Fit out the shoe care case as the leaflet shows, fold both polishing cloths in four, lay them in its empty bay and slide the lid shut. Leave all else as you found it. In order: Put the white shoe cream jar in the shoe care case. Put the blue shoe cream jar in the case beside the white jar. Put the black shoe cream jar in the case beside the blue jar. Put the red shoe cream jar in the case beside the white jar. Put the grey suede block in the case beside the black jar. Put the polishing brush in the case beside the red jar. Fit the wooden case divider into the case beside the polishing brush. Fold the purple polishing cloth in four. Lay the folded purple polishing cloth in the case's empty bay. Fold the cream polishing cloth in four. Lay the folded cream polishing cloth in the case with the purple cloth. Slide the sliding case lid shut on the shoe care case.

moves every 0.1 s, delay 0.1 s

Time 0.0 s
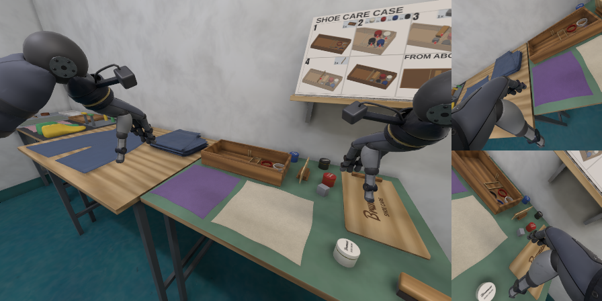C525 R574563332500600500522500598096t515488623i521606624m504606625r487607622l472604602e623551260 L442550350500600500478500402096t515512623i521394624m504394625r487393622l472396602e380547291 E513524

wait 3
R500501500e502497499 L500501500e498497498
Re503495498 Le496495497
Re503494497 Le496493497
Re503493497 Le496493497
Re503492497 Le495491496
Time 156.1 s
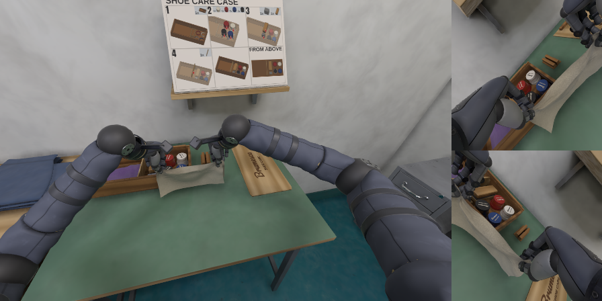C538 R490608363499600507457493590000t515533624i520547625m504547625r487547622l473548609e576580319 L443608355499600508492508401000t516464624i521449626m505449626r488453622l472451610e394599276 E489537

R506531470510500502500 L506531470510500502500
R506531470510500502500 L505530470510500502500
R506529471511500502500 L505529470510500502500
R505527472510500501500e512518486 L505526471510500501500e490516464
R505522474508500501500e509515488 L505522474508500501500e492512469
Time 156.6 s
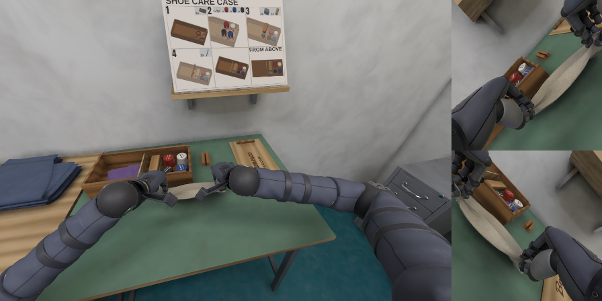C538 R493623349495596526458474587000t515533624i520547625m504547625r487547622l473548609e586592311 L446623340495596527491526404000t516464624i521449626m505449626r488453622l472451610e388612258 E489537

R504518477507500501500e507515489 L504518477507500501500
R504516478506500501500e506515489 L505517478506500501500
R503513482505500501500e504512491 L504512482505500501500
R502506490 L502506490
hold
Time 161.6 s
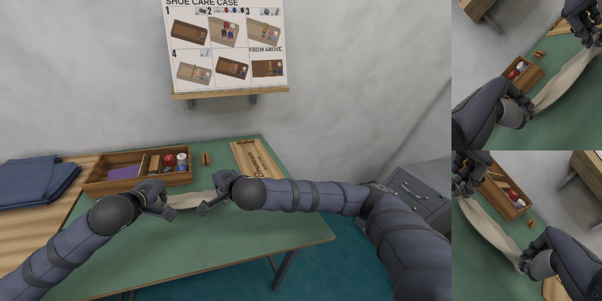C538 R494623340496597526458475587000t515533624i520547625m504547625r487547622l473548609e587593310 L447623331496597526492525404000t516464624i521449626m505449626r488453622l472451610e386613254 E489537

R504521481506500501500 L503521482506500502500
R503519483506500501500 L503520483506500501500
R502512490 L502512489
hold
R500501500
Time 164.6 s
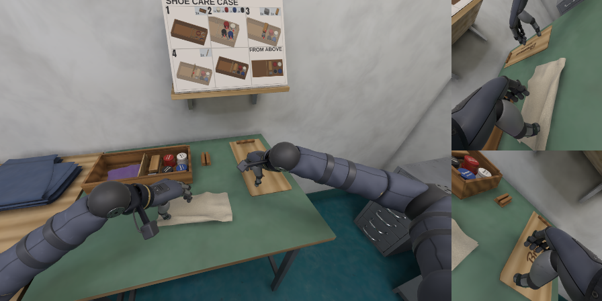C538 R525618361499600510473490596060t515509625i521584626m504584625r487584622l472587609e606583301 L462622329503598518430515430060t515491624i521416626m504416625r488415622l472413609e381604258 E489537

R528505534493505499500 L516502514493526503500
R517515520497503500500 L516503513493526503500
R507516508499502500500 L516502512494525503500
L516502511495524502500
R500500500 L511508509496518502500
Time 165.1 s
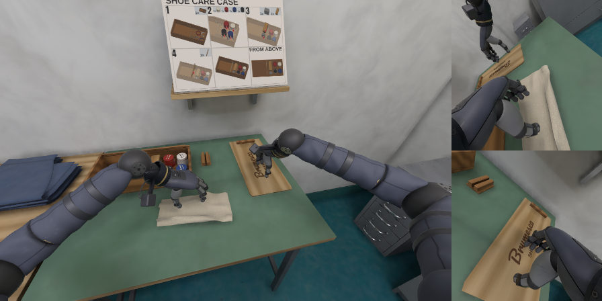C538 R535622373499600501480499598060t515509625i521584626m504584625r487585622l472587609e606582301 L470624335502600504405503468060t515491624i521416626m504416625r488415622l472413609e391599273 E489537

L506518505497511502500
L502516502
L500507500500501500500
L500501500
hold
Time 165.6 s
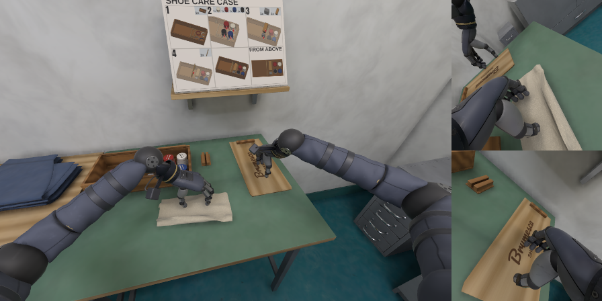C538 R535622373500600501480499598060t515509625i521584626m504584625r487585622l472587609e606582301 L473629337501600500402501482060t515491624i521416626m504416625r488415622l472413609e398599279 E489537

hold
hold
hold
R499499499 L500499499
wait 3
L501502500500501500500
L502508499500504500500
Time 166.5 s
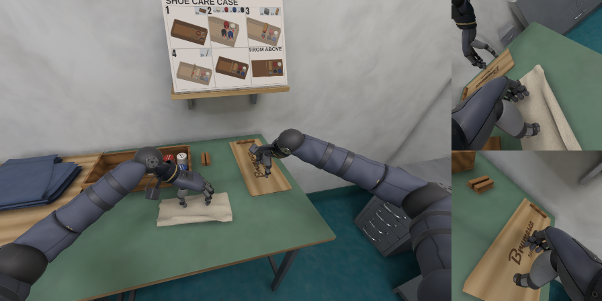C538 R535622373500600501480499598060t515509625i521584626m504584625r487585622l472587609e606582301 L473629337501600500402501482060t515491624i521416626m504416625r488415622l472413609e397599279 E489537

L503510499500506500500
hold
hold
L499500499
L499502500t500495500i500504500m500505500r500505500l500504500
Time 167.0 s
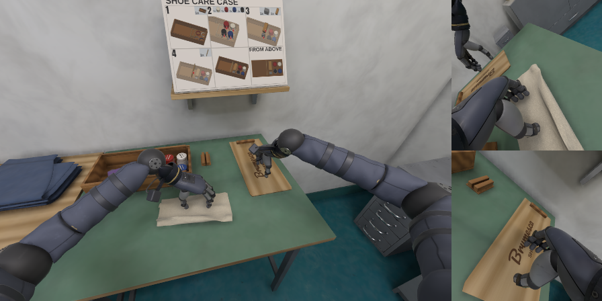C538 R535622373500600501480499598060t515509625i521584626m504584625r487585622l472587609e606582301 L474632337501600500401501488060t515491624i521416626m504416625r488415622l472413609e399600279 E489537

L500502500
Lt500495500i500505500m500505500r500505500l500504500
Lt500496500i500505500m500505500r500505500l500503500
Lt500496500i500505500m500505500r500505500l500504500
Lt500496500i500506500m500505500r500505500
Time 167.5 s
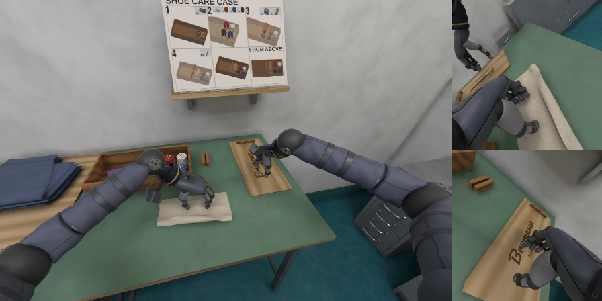C538 R535622373500600501480499598060t515509625i521584626m504584625r487585622l472587609e606582301 L474632337501600500401501488049t515485625i521421626m504422625r488421622l472418610e399600279 E489537

Lt500496500i500506500m500505500r500506500l500503500
Lt500496500i500506500m500505500r500506500l500504500
Lt500496500i500506500m500505500r500506500
Lt500496500i500506500m500505500r500506500l500504500
Lt500495500i500506500m500505500r500506500l500504500
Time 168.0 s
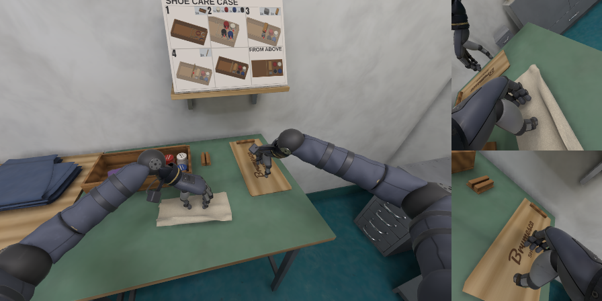C538 R535622373500600501480499598060t515509625i521584626m504584625r487585622l472587609e606582301 L474632337501600500401501488034t515479625i521431626m504430625r488430622l472424610e399600279 E489537

Lt500495500i500506500m500505500r500506500l500504500
Lt500495500i500506500m500505500r500506500l500504500
Lt500495500i500507500m500505500r500506500l500505500
Lt500495500i500507500m500505500r500506500l500505500
L500501500t500495500i500507500m500505500r500506499l500505500
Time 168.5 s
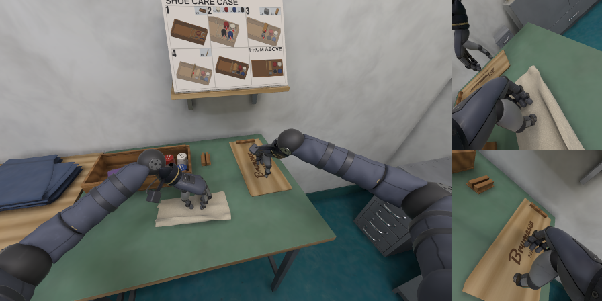C538 R535622373500600501480499598060t515509625i521584626m504584625r487585622l472587609e606582301 L474632337501600500401501488019t515472625i521440626m504438625r488439622l472430610e399600279 E489537

L500502500t500495500i500507499m500505500r500506499l500506500
L500503500t500494500i500507499m500505500r500506500l500506500
L500503500t500494500i500506499m500505500l500506500
L500503500t500494500i500505499m500505500r500505500l501506500
L500504499t500493499m500506500r500505500l501506500
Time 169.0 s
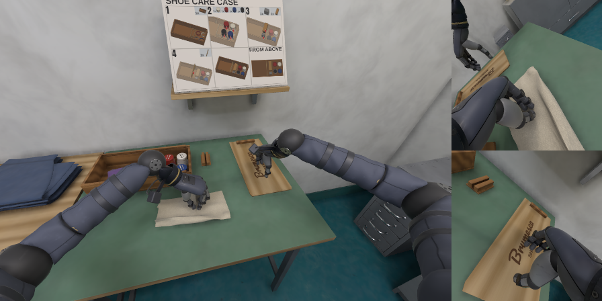C538 R535622373500600501480499598060t515509625i521584626m504584625r487585622l472587609e606582301 L474633337501600500401501488003t515465625i521450625m504445626r488448622l472439610e399601279 E489537

L499505499t500492499m500506499l500506500
L499505500t500491499m500506499l500506500
L499505500t500493499i500501500m500501499l500506499
Lt501489496i499505498m500503498
Lt502482493i499509496m501505497
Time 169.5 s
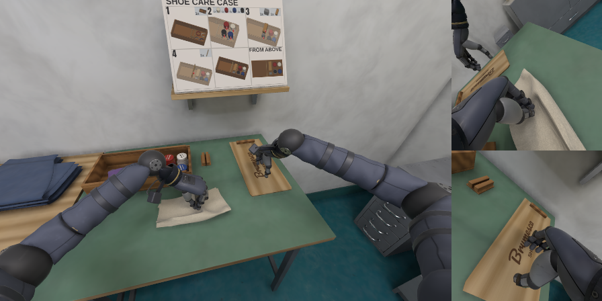C538 R535622373500600501480499598060t515509625i521584626m504584625r487585622l472587609e606582302 L474633338501600501401501488000t515461626i521451625m504450626r488453622l472449610e399601279 E489537

Lt502479492i499510496m501506498
hold
L500505500
Lm500504498
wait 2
L500494500t503483494i498508497m500502499r500499500l500499501
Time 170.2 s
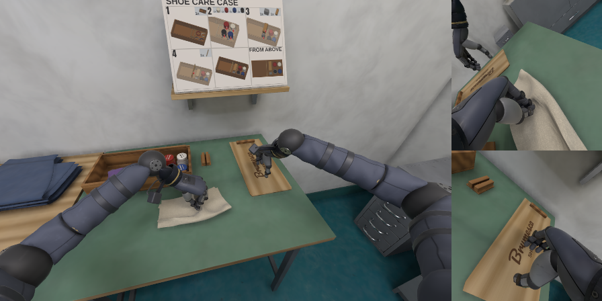C538 R535622373500600501480499598060t515509625i521584626m504584625r487585622l472587609e606582302 L474633338501600501401501488000t514458625i522453625m504453625r488453622l472451609e399601279 E489537

L500487500t502497498i500496501m500492501r499488502l496489503
L500484500t501519501i500476503m499475502r498472501l497474503
L500486499t502527501i500466501m499464502r499469501l501467500
L500491499t501530500i500470499m501474500r501474498l503476498
Li499484498m501486498r502487498
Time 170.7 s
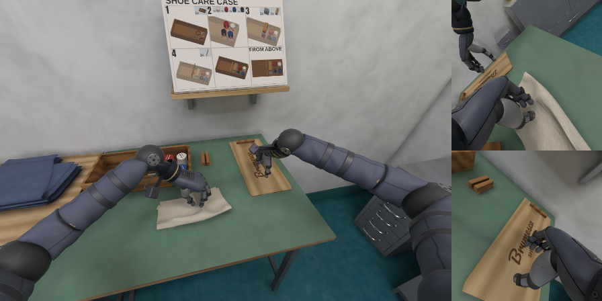C538 R535622373500600501480499598060t515509625i521584626m504584625r487585622l472587609e606582301 L474628337501600500401501488026t515472625i522433628m503430627r486428624l469427612e399599280 E489537

Li499493499l501495498
Ll501497499
Lm500499500
hold
L499500501500499500500
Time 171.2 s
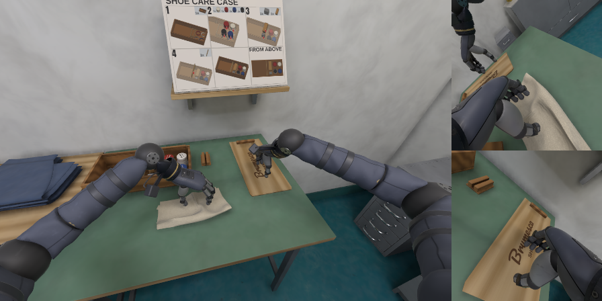C538 R535622373500600501480499598060t515509625i521584626m504584625r487585622l472587609e606582301 L474627337501600500401501488061t515491624i521416626m504416625r488415622l472413609e399598280 E489537

L496502503500493500500
L493505505500487499500
L492507505500485499500
L493507505500487500500
L496504504500492500500
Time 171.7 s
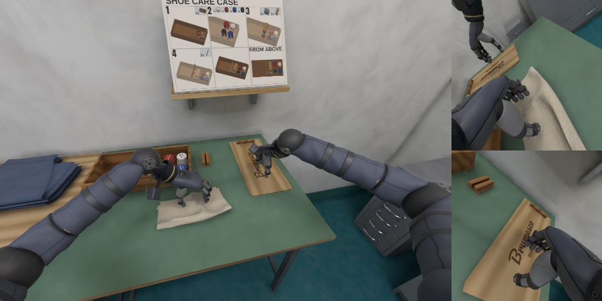C538 R535622373500600501480499598060t515509625i521584626m504584625r487585622l472587609e606582301 L471629339501600500404501471061t515491624i521416626m504416625r488415622l472413609e396600278 E489537

L499502501500497500500
hold
hold
L500502500
L501507499500500501500
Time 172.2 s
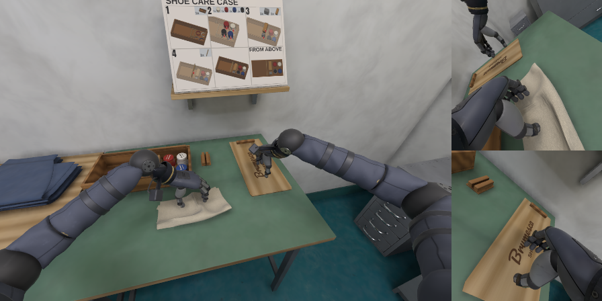C538 R535622373500600501480499598060t515509625i521584626m504584625r487585622l472587609e606582301 L470630340501600500406501466061t515491624i521416626m504416625r488415622l472413609e395600277 E489537

L501507499
hold
L500500500
L500501500
L500502500t500494500i500504500m500505500r500505500l500505500
hold
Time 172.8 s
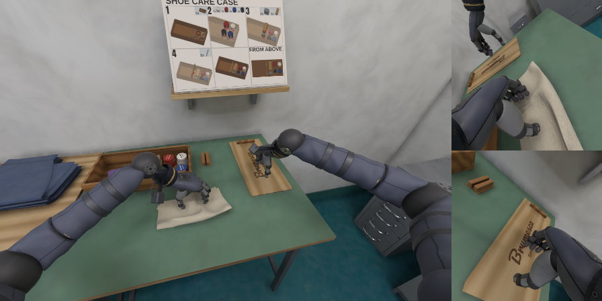C538 R535622373500600501480499598060t515509625i521584626m504584625r487585622l472587609e606582301 L471632340500600500406500466061t515491624i521416626m504416625r488416622l473413609e396601276 E489537

Li500505500m500505500r500505500l500504500
Lt500496500i500505500m500505500r500505500l500504500
Lt500496500i500505500m500505500r500505500l500504500
Li500505500m500505500r500505500l500504500
Lt500496500i500506500m500505500r500505500l500504500
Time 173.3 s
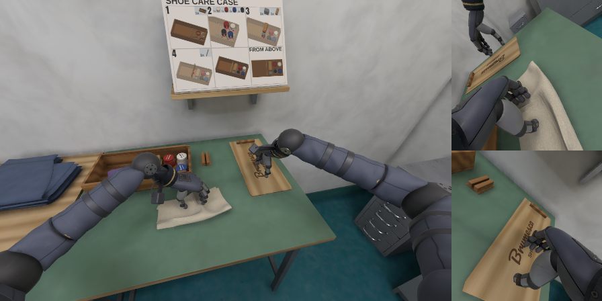C538 R535622373500600501480499598060t515509625i521584626m504584625r487585622l472587609e606582301 L471633340500600500406500466044t515483624i521424626m504425625r488424622l472421609e396601276 E489537

L500501500t499496500i500506500m500505500r500505500l500505500
L500502500t499496500i500506500m500505500r500505500
Lt500496500i500506500m500505500r500505500l500505500
L500502499t500496500i500506500m500505500r500505500l500505500
Lt500495500i500506500m500505500r500505500l500505500
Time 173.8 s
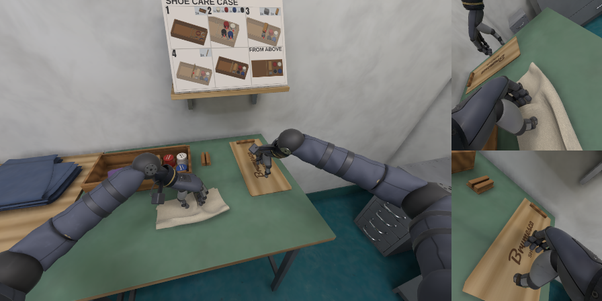C538 R535622373500600501480499598060t515509625i521584626m504584625r487585622l472587609e606582301 L471633340500600500406500466031t515478624i521432626m504432625r488432622l472428609e396602276 E489537

L499503500t500495500i500507500m500505500r500505500l500505500
L499504500t500495500i500507500m500505500r500505500l500505500
Lt500494500i500507500m500505500r500505500l500505500
Lt500494500i500507499m500505500r500505500l500506500
Lt500494500i500508499m500505500r500505500l500506500
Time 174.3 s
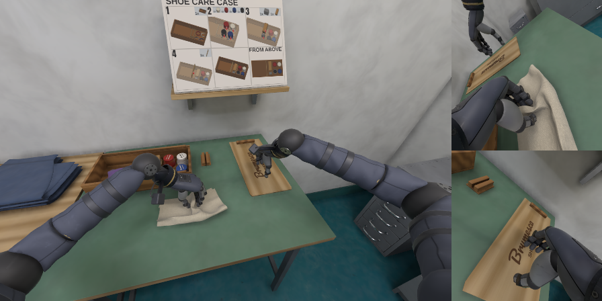C538 R535622373500600501480499598060t515509625i521584626m504584625r487585622l472587609e606582301 L471633340501600500406501466017t515472625i521441626m504440625r488440622l472436609e396602276 E489537

Lt500493500i500507500m500505500r500505500l500506500
Lt500493500i500506500m500505500r500505500l500506500
Lt500497499i499508498m500506499r500505500l501506500
Lm500506500r500505500l501506500
Lm500506500r500505500l500506500
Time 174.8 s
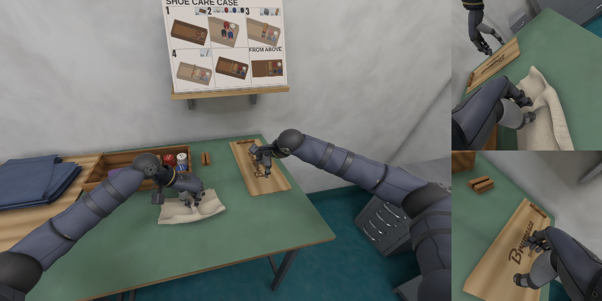C538 R535622373500600501480499598060t515509625i521584626m504584625r487585622l472587609e606582301 L471633340500600500406500466006t515469625i521450626m504448625r488448622l472446610e396602276 E489537

Lm500505500r500505500
Lt501490498i500504499m500501499
Lt502483496i499507497m500501498
L499505500t502478493i499510496m501503497
Li499510496
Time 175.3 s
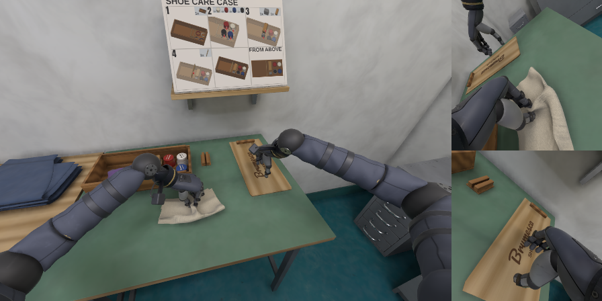C538 R535622373500600501480499598060t515509625i521584626m504584625r487585622l472587609e606582301 L471633340500600500406500466002t514467625i521452625m504450625r488453622l472451610e396602276 E489537

hold
Lt502480494
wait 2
Lm500505498
Lt502480493
hold
Li498511495
hold
L500491500
L500475500
L500458500
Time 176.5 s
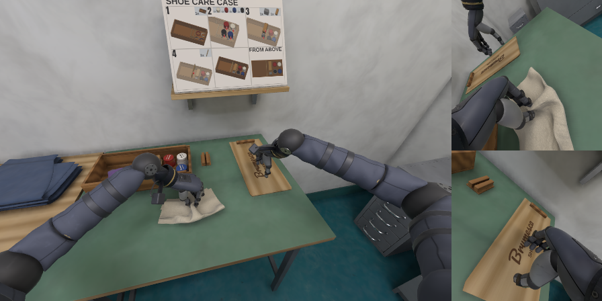C538 R535622373500600501480499598060t515509625i521584626m504584625r487585622l472587609e606582301 L471632340500600500406500466000t515465624i521451625m504450625r488453622l472451610e396601277 E489537

L500446499
L494441501501497500500
L484445503502492499500
L471459506503486498500m500506497
L460477508504481497500
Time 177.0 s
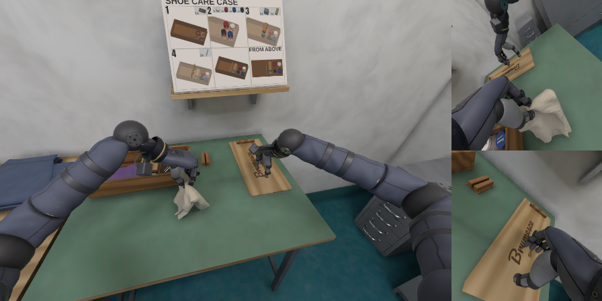C538 R535622373499600501480499598060t515509625i521584626m504584625r487585622l472587609e606582301 L468605340501600502408501461000t515465624i521450625m504450625r488453622l472451610e393590281 E489537

L454489509505478497500
L453493510505477497500
L453493510506476497500
L453494510506476497500
L453494509505477497500e480496474
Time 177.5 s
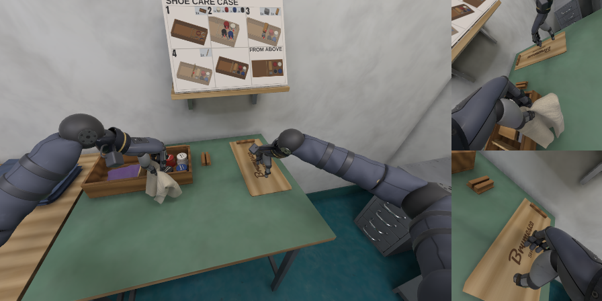C538 R535622373500600501480499598060t515509625i521584626m504584625r487585622l472587609e606582301 L445597346504599512431511429000t514465624i521450625m504450625r488453622l472451610e381588269 E489537

L453493510505477497500
L454493510506476497500
L454493510506476497500
L454493510505477497500
L453493510505477498500
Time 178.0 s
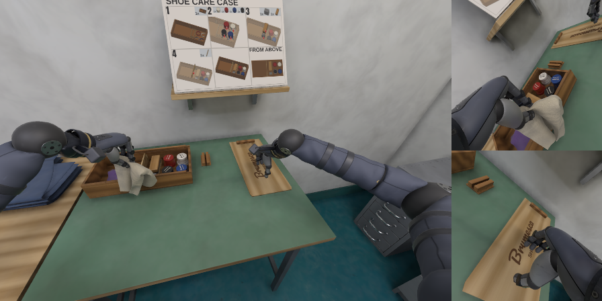C538 R535622373500600501480499598060t515509625i521584626m504584625r487585622l472587609e606582301 L420594352502597523468523408000t514465624i521450625m504450625r488453622l472451610e372587257 E489537

L454493510506476498500
L455494510506477497500
L461494509505480497500
L468495507504483498500
L480497504502489499500
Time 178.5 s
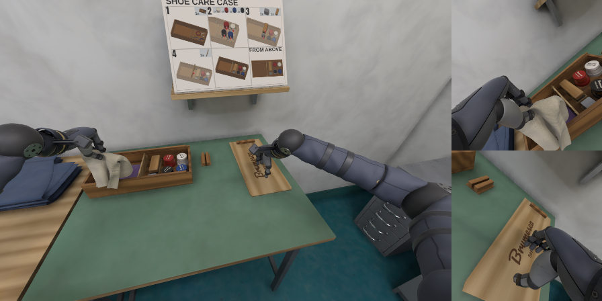C538 R535622373500600501480499598060t515509625i521584626m504584625r487585622l472587609e606582301 L396590357496595532509532406000t514465624i521451625m504450625r488453622l472451610e369586252 E489537

L491499502501495500500
hold
hold
hold
hold
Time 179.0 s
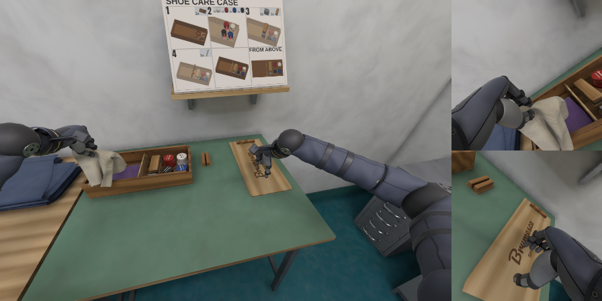C538 R535622373500600501480499598060t515509625i521584626m504584625r487585622l472587609e606582301 L390590358494594534518534408000t514465624i521451625m504450625r488453622l472451610e370586252 E489537

hold
hold
hold
hold
hold
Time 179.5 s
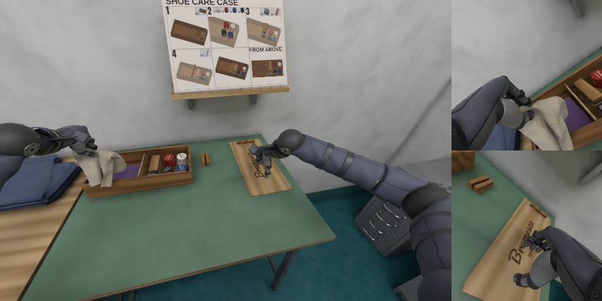C538 R535622373500600501480499598060t515509625i521584626m504584625r487585622l472587609e606582301 L390590358493594534518534408000t514465624i521451625m504450625r488453622l472451610e370586252 E489537

hold
hold
hold
hold
hold
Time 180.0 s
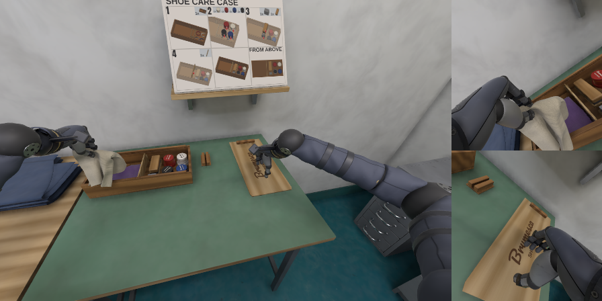C538 R535622373500600501480499598060t515509625i521584626m504584625r487585622l472587609e606582301 L390590358493594534518534408000t514465624i521451625m504450625r488453622l472451610e370586252 E489537

hold
hold
hold
hold
hold
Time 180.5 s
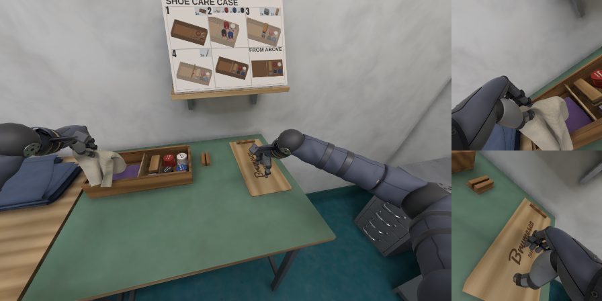C538 R535622373500600501480499598060t515509625i521584626m504584625r487585622l472587609e606582301 L390590358493594534518534408000t514465624i521451625m504450625r488453622l472451610e370586252 E489537

hold
L497501514501500500500
L493502530502500501500
L491504543504500501500e514499528
L490505550505500501500
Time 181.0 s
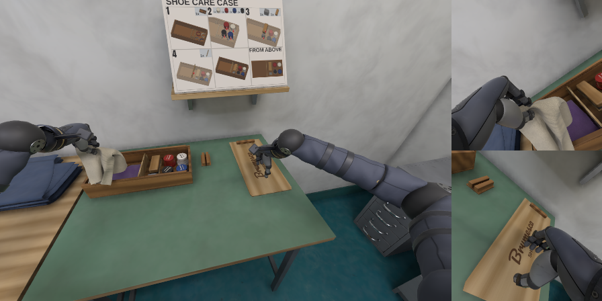C538 R535622373500600501480499598060t515509625i521584626m504584625r487585622l472587609e606582302 L389590365493593535518535408000t514465624i521451625m504450625r488453622l472451610e372587256 E489537

L489505553505500501500
L489506551505500501500
L491512539504500501500
L495520523503500501500
L499524499
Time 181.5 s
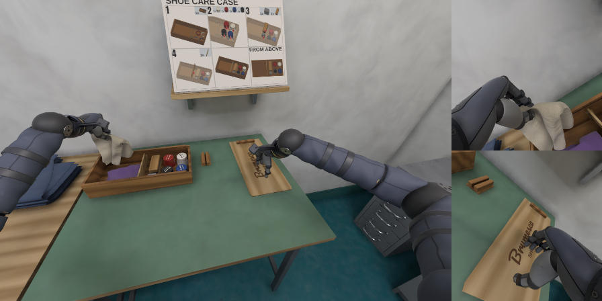C538 R535622373500600501480499598060t515509625i521584626m504584625r487585622l472587609e606582301 L383594390492591541517542411000t514465624i521451625m504450625r488453622l472451610e383586272 E489537

L503525480500499500500
L504524472499499500500
L505524473498500500500
L505524475497500499500
L505524477496500499500
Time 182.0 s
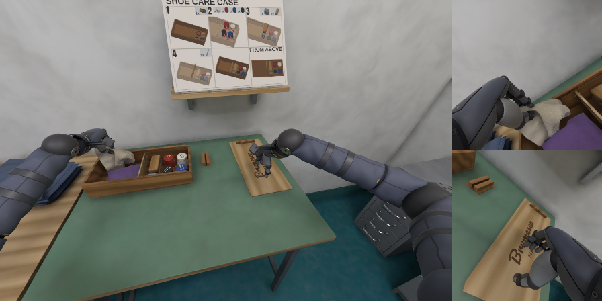C538 R535622373500600501480499598060t515509625i521584626m504584625r487585622l472587609e606582301 L385607382491591541517542411000t514465624i521451625m504450625r488453622l472451610e379594264 E489537

L504524479496500499500
L504524479496500499500
L504523480496500499500e493504483
L504521482
L502513489498500500500
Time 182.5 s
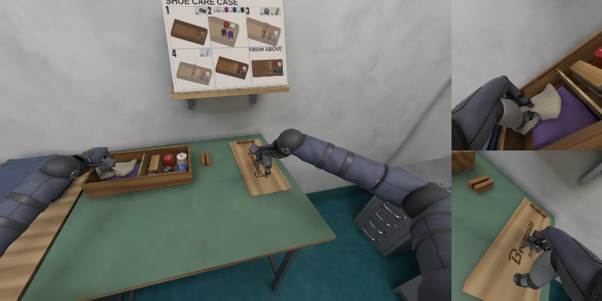C538 R535622373500600501480499598060t515509625i521584626m504584625r487585622l472587609e606582301 L387620370493593535518536408000t514465624i521451625m504450625r488453622l472451610e376598254 E489537

hold
hold
hold
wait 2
Rt500502500r500498500l500498500 Lt503482494i499511496m500504498r500499500l500499500
Rt501507500i500498500m500498500 Lt502490497i500502499m500498499r499493500l500495500
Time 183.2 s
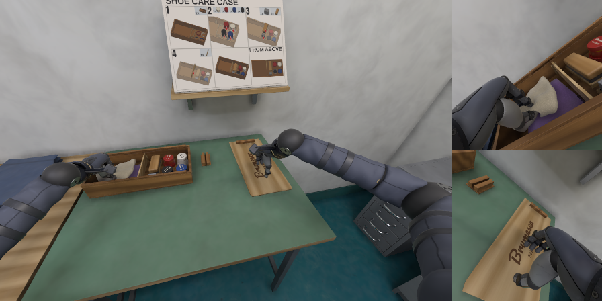C538 R535622373500600501480499598060t515509625i521584626m504584625r487585622l472587609e606582301 L388623368493594533518534408000t514465624i521451625m504450625r488453622l472451610e375599252 E489537

Rt500502500i500500499m500499500 Lt501501500i500491501m500490500r500488501l499488501
Rt500507500i500497500m500497500 Lt500506500i499486501m500489500r500487500l500484501
Rt500498500i500499500m500499500 Lt500508500i499484500m500488500r501492499l500489500
Lt500506500i499491499m500493500r500493499l501493499
Lt500502500i500498499m500497500
